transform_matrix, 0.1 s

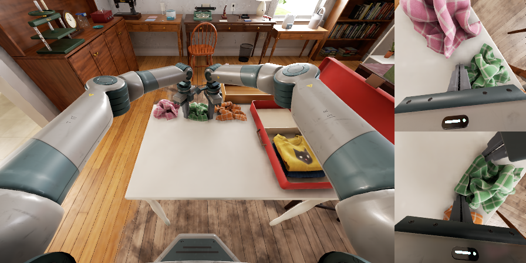R 765 -76 13, 0 0 -100, 95 31 0, 2. L 774 62 13, 0 -1 -100, 85 -53 1, 2. Base. Head 0 48. Camera 135 0 590, 67 0 -75, 0 -100 0
right matrix: -0.306 0.952 0.004 0.765 0.952 0.306 0.000 -0.076 -0.001 0.004 -1.000 0.013; gripper: 0.002
left matrix: 0.533 0.846 0.004 0.774 0.846 -0.533 -0.005 0.062 -0.002 0.006 -1.000 0.013; gripper: 0.002
base: 0.000 0.000 0.000
head: -0.001 0.838

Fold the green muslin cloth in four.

right matrix: -0.307 0.952 0.003 0.761 0.952 0.306 0.001 -0.078 0.000 0.003 -1.000 0.011; gripper: 0.007
left matrix: 0.532 0.847 0.003 0.774 0.847 -0.532 -0.005 0.062 -0.002 0.005 -1.000 0.012
